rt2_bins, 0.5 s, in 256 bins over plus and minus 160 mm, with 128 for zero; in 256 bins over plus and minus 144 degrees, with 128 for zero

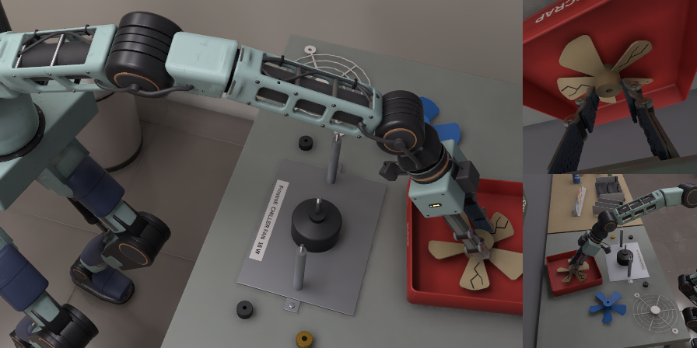R 835 214 49, 57 15 -81, -26 96 0, 38. Base. Camera 822 -453 1018, -29 50 -82, 86 51 0

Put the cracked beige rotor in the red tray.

0 128 128 129 128 128 128 148 128 128 128
